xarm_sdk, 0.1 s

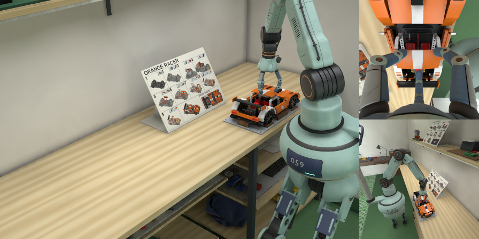R -252 -368 132, 4 0 -100, 49 87 2, 65, tips 0 -37 148, 37 22 149, -36 21 149. Base. Camera 1339 641 928, -63 -63 -45, -69 72 -5
arm.set_servo_cartesian([-251.6, -368.2, 132.2, 178.6, 2.0, 150.7])
arm.set_gripper_position(387)
arm.move_thumb(0.0, -37.3, 148.1)
arm.move_index(36.6, 21.6, 148.9)
arm.move_middle(-35.9, 20.6, 148.9)
base.move(0.0, 0.0, 0.0)

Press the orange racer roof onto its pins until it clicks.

arm.set_servo_cartesian([-247.3, -368.0, 158.1, 178.2, 1.9, 154.5])
arm.set_gripper_position(538)
arm.move_thumb(0.0, -47.1, 146.6)
arm.move_index(48.1, 29.6, 147.1)
arm.move_middle(-50.5, 30.5, 147.3)
